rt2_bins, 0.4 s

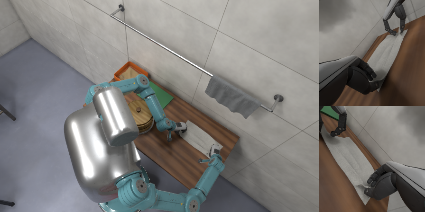R 595 -164 24, 10 9 -99, 73 67 14, 14, tips 15 32 124, 21 62 125, 4 61 125. L 482 46 24, 14 -1 -99, -99 6 -14, 14, tips 15 -33 124, 21 -61 125, 4 -62 125. Base. Camera 36 -387 1372, 26 43 -87, 90 -42 6

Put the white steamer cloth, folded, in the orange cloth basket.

0 124 124 131 128 128 128 188 128 126 128 128 130 128 128 130 128 122 129 131 128 128 128 189 128 130 128 128 126 128 128 126 128 128 128 128
